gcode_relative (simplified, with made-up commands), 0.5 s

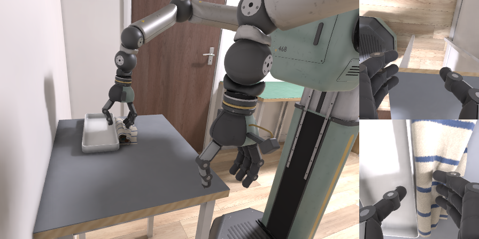R 650 -275 46, 12 0 -99, -99 2 -12, 45, tips 0 -29 145, 23 29 146, 0 33 147, -23 33 147. L 501 222 115, 0 0 -100, 100 1 0, 63, tips 0 41 145, 23 -39 147, 0 -39 147, -23 -40 147. Base. Camera 751 528 380, -38 -85 -36, -92 37 9

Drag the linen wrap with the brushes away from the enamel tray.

T1 G91 G1 X-45.5 Y-1.4 Z71.4 A0.0 B0.0 C0.0 S39.4
T1 M100 (middle) 0.0 -5.6 -0.3
T1 M100 (ring) 0.0 -3.7 -0.8
T2 G91 G1 X0.0 Y0.0 Z0.0 A0.0 B0.0 C0.0 S63.7
